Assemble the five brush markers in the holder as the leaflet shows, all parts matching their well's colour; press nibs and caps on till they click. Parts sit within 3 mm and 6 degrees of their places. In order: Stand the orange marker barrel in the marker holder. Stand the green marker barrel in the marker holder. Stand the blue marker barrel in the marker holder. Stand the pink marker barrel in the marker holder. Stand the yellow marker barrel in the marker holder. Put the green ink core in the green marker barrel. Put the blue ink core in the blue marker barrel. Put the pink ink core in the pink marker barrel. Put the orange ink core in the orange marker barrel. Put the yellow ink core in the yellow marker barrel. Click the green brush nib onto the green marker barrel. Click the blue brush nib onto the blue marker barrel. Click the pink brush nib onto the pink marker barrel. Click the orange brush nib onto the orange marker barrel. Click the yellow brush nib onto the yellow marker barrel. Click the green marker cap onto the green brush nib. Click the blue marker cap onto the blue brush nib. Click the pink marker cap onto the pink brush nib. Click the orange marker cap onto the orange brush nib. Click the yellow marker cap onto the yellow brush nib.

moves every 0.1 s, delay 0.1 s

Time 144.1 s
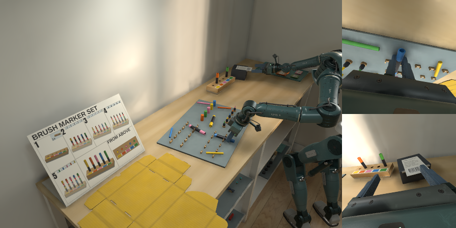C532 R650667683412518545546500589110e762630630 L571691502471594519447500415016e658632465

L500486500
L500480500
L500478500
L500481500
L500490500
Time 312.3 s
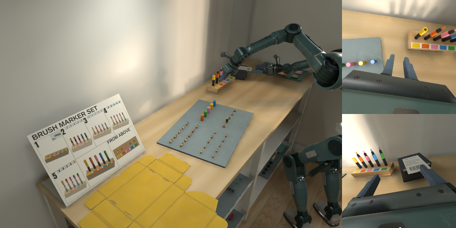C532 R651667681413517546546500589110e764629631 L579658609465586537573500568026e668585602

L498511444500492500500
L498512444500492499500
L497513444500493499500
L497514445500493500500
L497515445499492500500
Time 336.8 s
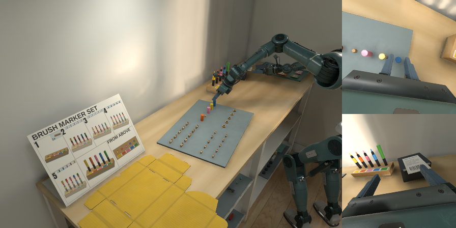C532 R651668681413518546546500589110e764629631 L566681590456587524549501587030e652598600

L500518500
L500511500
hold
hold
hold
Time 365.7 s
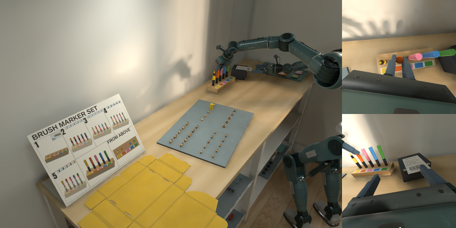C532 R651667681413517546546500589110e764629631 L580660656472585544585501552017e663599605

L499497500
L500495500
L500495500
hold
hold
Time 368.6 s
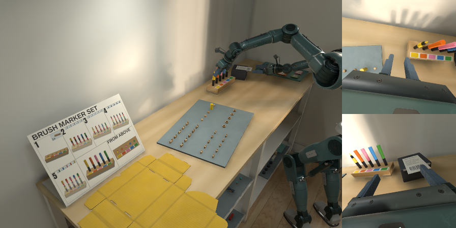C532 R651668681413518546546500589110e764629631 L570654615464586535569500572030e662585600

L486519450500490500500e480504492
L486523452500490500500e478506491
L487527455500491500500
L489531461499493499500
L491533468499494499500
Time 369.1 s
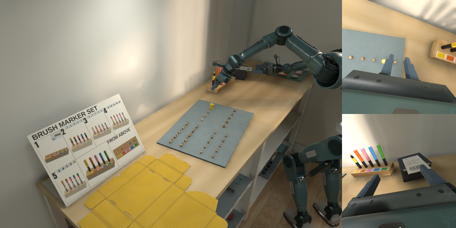C532 R651667681413518546546500589110e764629631 L563665590458586528555500583030e651587595

L494527479500496500500
L497519488500497501500
L499510495
hold
hold
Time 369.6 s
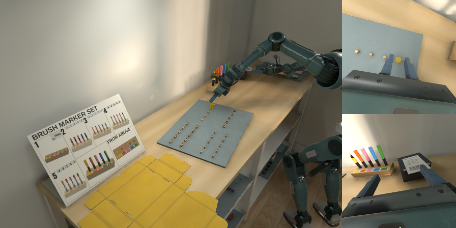C532 R651668681413518546546500589110e764629631 L560677579456587525549500587030e644594593

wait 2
L501506501
L501514501
L500521500
L500522500
L500518500
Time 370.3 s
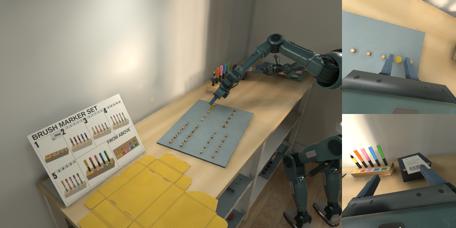C532 R651668681413518546546500589110e764629631 L560682580457587524549500587030e643597593

L500511500
hold
hold
hold
L500500500500500500470
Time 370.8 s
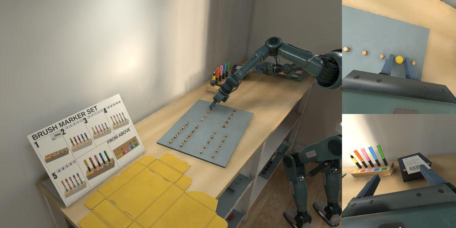C532 R651667681413518546546500589110e764629631 L560687580456587524549500587030e642601593

hold
hold
hold
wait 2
L500498500
L500495500
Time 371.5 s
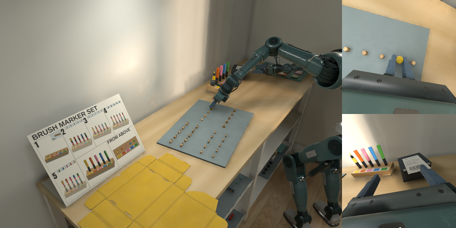C532 R651667681413518546546500589110e764629631 L560688580456587524549500587017e642601593

L500489500
L500483500
L501480500e503484498
L500480500
L500485500
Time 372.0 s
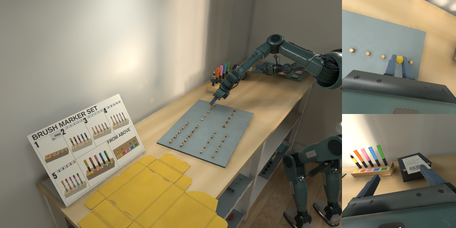C532 R651668681413518546546500589110e764629631 L560681580456587525549500587017e643596593

L500493501
hold
hold
hold
L501495504500501500500
L502488511500503500500
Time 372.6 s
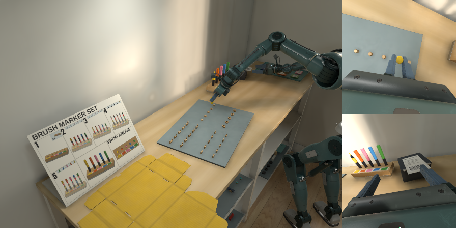C532 R651667681413518546546500589110e764629631 L560677580456587524549500587017e644594593

L504480522500505500500
L506475532500507500500
L507473539500508500500
L507473544500509500500
L508475545501510500500
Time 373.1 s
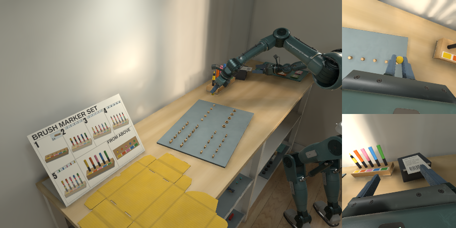C532 R651667681413518546546500589110e764629631 L563666593459587529558500582017e651589596

L508475546501510500500
L508477547500510500500e512492503
L508479547500511500500e509496503
L509480548501511500500e507499503
L509481548500510500500e505502503
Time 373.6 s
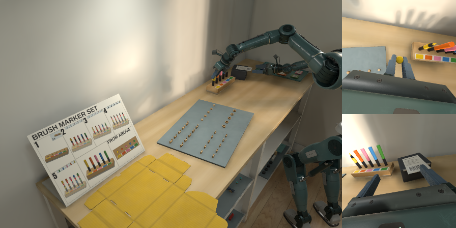C532 R651667681413518546546500589110e764629631 L567654617465586536572500570017e658586599

L509483549500510500500e502503502
L508488546500510500500
L507498539501509500500
L505505530501507500500
L503508518501504500500
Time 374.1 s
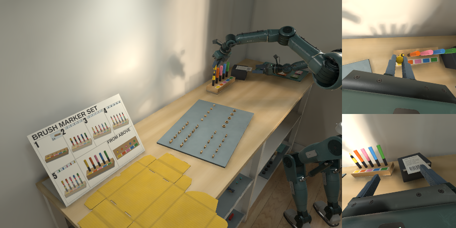C532 R651667681413518546546500589110e764629631 L572647641472587542583500555017e659589600

L502508509501502500500
hold
L500502501
hold
hold
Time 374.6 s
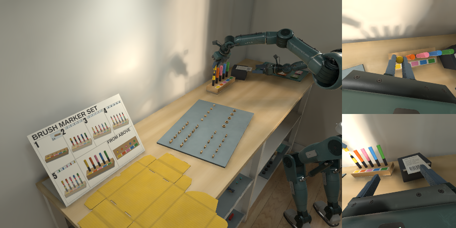C532 R651667681413518546546500589110e764629631 L573650647474586544585499552017e658592601

hold
L499503500
L499508500
L499514500
L499518500
L500518500
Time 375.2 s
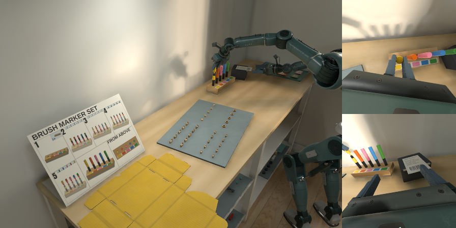C532 R651668681413518546546500589110e764629631 L572654647474586544585500552017e657593601

L500516500e498504500
L500512500
L500510500
L500510500
L501511500
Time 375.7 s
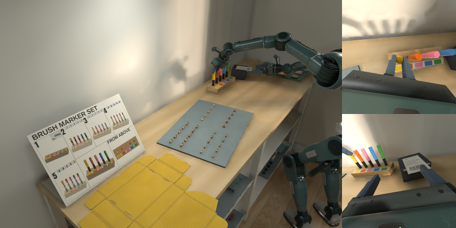C532 R651667681413517546546500589110e764629631 L572660647474586544585500552017e656596601

L500511500
L500510500
L499505500
L499501500
L500497500
L500495500
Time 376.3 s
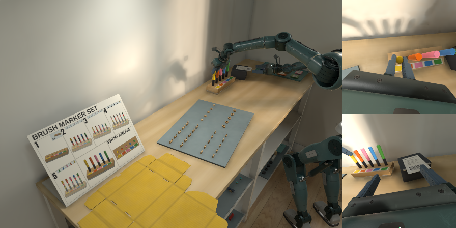C532 R651668681413517546546500589110e764629631 L572660647474586544585500552017e657597602

L500495500
hold
hold
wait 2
L500502500
L500505500
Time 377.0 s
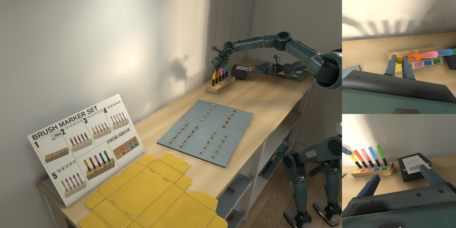C532 R651667681413518546546500589110e764629631 L572659647474586544585500552017e657596601

L500505500
L500503500500500500515
L500501500500500500513
hold
hold
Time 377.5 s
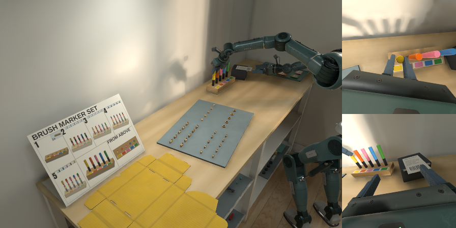C532 R651667681413518546546500589110e764629631 L572661647474586543585500552027e657597602

hold
hold
L501496500
L502491498
L504484496
L507479493
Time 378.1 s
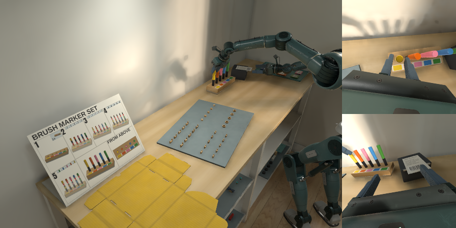C532 R651668681413518546546500589110e764629631 L573658646474586544585499552030e657596602

L513475490e516477500
L519474487
L523476484
L523480483
L518486486
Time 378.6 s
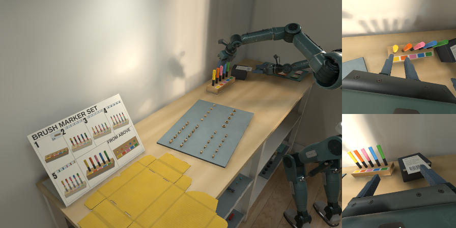C532 R651667681413518546546500589110e764629630 L582646639474586544585500552030e667585602

L512491490
L506496495
hold
hold
hold
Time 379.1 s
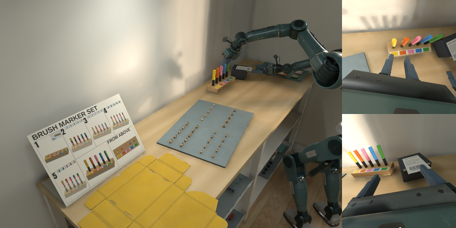C532 R651668681413518546546500589110e764629630 L586642636474586544585500552030e673580602

hold
hold
hold
hold
hold
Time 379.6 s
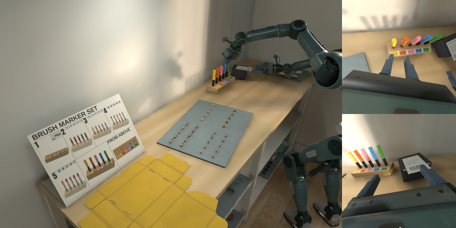C532 R651667681413518546546500589110e764629630 L586642636474586543585500552030e673580602

done
